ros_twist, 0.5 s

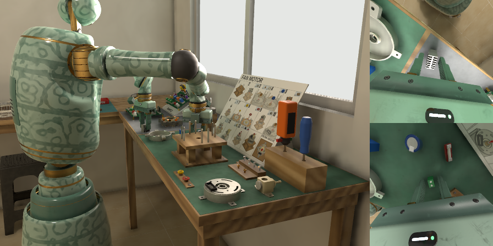R 492 -262 21, 0 1 -100, 69 -72 0, 32. L 387 27 27, 0 1 -100, -21 98 1, 38. Base. Camera -147 -1291 389, 48 85 -24, 87 -49 -1

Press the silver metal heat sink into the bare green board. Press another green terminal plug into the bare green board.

right_twist: {linear: {x: 0.001, y: 0.000, z: 0.000}, angular: {x: 0.00, y: 0.01, z: 0.01}}
right_gripper: {position: 0.001}
left_twist: {linear: {x: -0.001, y: 0.000, z: 0.001}, angular: {x: 0.00, y: -0.02, z: 0.00}}
left_gripper: {position: 0.005}
cmd_vel: {linear: {x: 0.000, y: 0.000}, angular: {z: 0.000}}
